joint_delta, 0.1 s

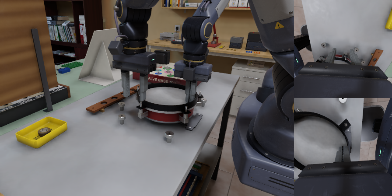R joints -21 41 23 115 -42 50 -15, 334 12 87, 0 -1 -100, -100 0 0, 3. L joints 10 26 22 105 -35 59 -59, 441 191 141, 0 0 -100, 100 0 0, 44. Torso joints 498. Base. Camera 142 644 369, 45 -79 -40, -87 -50 1

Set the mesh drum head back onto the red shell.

R504501502499504499495515 B500500500
